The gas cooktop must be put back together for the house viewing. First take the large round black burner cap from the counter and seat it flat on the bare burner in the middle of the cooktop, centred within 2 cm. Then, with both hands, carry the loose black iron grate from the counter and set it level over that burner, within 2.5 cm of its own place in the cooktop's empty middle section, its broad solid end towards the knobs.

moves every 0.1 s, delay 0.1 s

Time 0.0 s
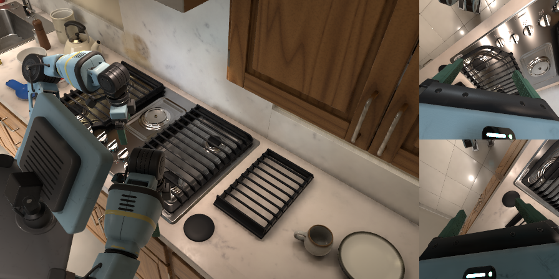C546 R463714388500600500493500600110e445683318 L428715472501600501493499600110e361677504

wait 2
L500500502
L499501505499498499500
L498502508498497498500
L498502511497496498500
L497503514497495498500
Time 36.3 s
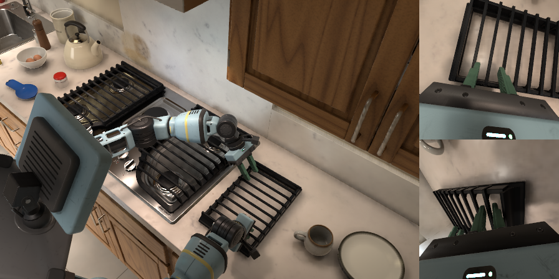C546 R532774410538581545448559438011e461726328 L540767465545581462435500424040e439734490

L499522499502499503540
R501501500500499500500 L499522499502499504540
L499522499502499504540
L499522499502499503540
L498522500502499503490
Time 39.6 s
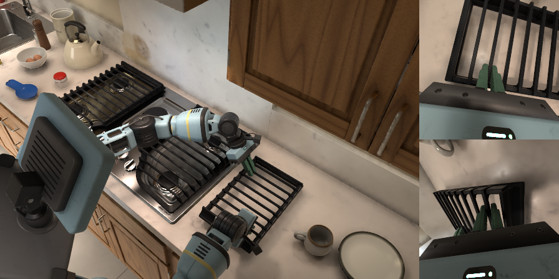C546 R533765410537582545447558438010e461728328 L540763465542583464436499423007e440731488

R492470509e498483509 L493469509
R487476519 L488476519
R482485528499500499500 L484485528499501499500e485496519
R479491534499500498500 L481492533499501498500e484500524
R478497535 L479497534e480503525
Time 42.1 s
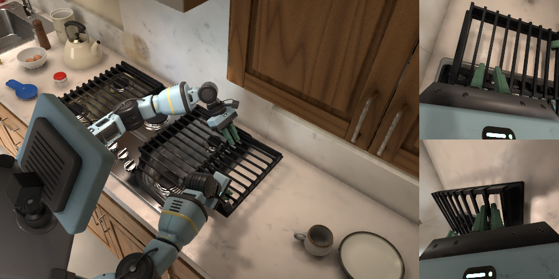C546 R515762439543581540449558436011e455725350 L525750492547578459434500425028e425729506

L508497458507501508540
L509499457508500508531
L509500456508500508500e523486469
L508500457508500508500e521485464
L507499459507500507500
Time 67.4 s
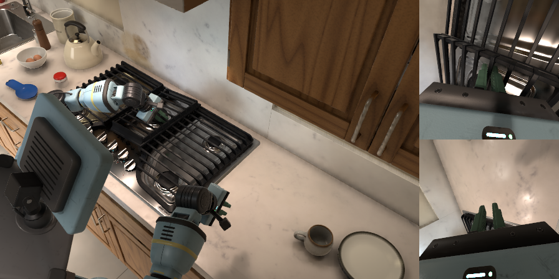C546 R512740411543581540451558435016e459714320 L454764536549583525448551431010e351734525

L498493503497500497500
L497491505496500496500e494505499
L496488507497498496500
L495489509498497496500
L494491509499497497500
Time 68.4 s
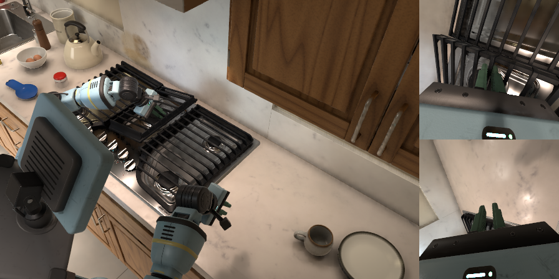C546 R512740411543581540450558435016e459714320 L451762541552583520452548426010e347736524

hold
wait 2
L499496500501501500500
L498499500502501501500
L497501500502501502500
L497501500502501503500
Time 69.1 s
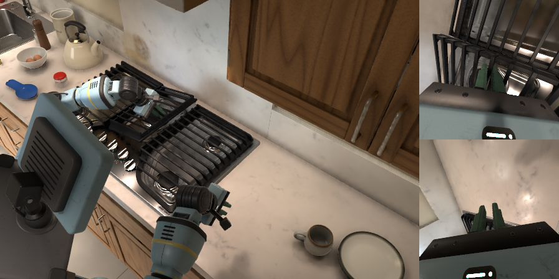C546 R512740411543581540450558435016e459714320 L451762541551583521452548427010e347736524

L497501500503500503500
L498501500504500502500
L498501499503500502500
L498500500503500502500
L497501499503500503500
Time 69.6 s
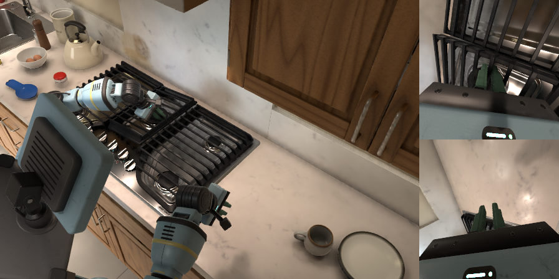C546 R512740411543581540450558435016e459714320 L451765541547585524449549429010e349735525

L497501499503500503500
L498501499503500503500
L498500499503500502500
L498500499503500502500
L498501500503500502500
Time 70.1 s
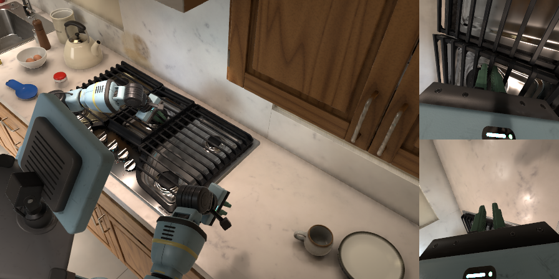C546 R512740411543581540450558435016e459714320 L451769541542586529445549432010e351734525

L498501500503500503500
L498500500503499503500
L499500499503499502500
L499500499503500502500
L498500499503500502500
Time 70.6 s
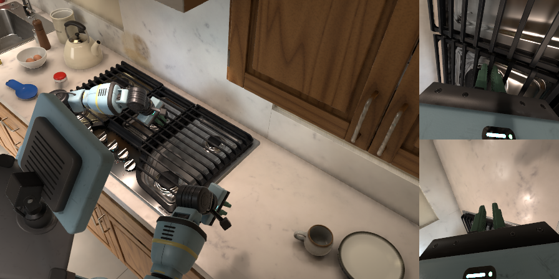C546 R512740411543581540450558435016e459714320 L451771541537587533443549434010e353734526

L498502499503500503500
L498503499
hold
hold
L499505500500501502510
L499502500500501502506
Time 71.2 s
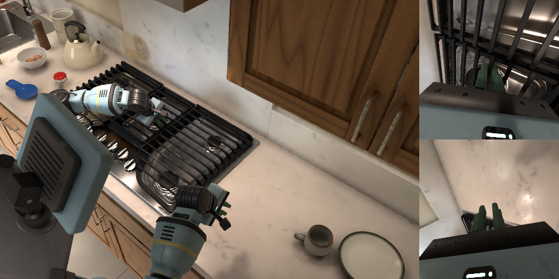C546 R512740411543581540450558435016e459714320 L451771541536586536443550435010e354734526

L497495497
L495488494
L493484493
L493482493
L491477492
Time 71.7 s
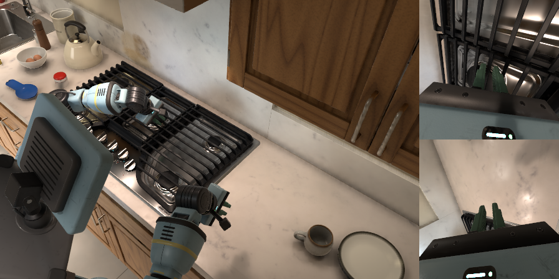C546 R512740411543581540451558435016e459714320 L449767539535587536442550435016e354734526

L490472490500500500540e499502500
L488467488500500500540e501502500
L486463487500501501540e503501501
L486463488500500501540
L487466489500500500540
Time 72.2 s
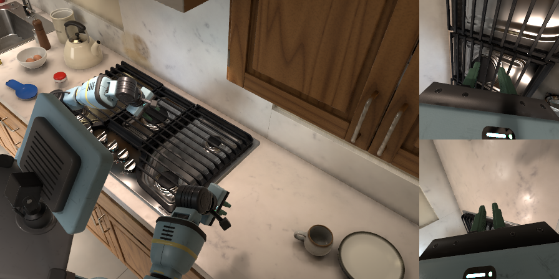C546 R512740411543581540451558435016e459714320 L442750533535587536442550436048e353734526

L490475492500500500540
L494483495500500500533
L497491498
hold
hold
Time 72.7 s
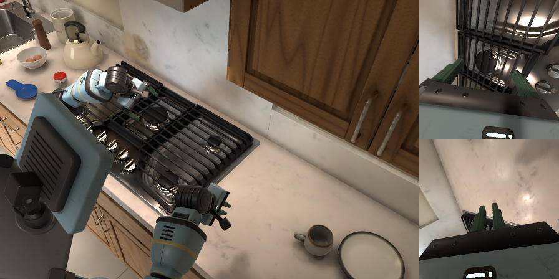C546 R512740411543581540450558435016e459714320 L437738529535587536442550436110e355733526

hold
hold
hold
hold
hold
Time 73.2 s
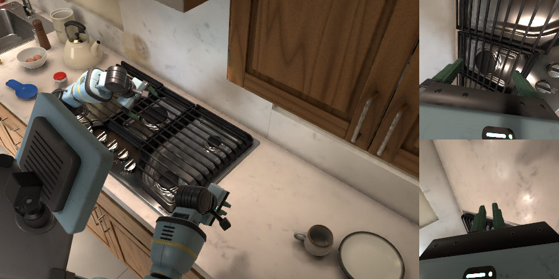C546 R512740411543581540451558435016e459714320 L437738530535587536442550436110e355733526

hold
hold
hold
hold
hold
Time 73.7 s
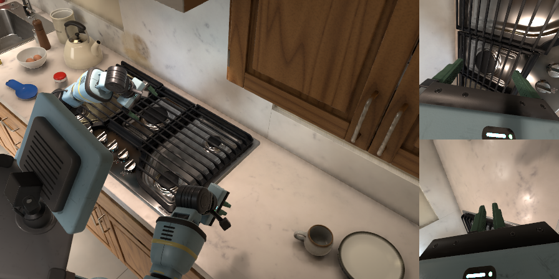C546 R512740411543581540451558435016e459714320 L437738530535587536442550436110e355733526

done
